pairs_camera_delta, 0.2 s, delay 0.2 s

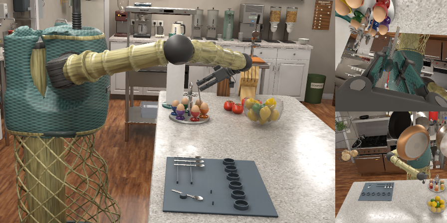R 173 -132 2065, -79 43 44, -38 22 -90, 21. Base. Camera 665, 4 -96 -28

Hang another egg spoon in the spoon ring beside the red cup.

position x=-1 y=-45 z=+79 rotation rx=+4.7 ry=+11.6 rz=+11.8 grip=-9 | base forward=+0 left=+0 turn_left=+0.0
